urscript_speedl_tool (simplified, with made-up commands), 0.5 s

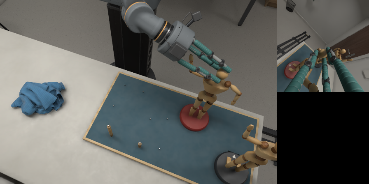R 254 516 360, 85 42 -33, 39 -91 -15, 35. Base. Camera 891, 1 87 49, 100 -1 0

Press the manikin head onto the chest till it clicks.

speedl(in_tool([0.000, -0.016, 0.007, 0.00, 0.00, 0.00]), a=5)
rq_move(255)
set_base([0.000, 0.000, 0.000])
